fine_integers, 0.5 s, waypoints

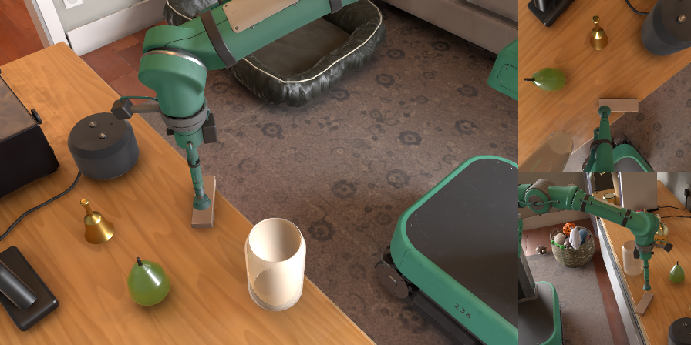R 397 694 56, 0 0 -100, 87 -49 0, 40. Camera -81 936 726, 52 -41 -75, -64 -76 -3
39682,69382,5623,-27133,-15802,-30,4000

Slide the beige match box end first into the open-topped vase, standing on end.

39972,69575,3539,-27136,-15801,-26,4000
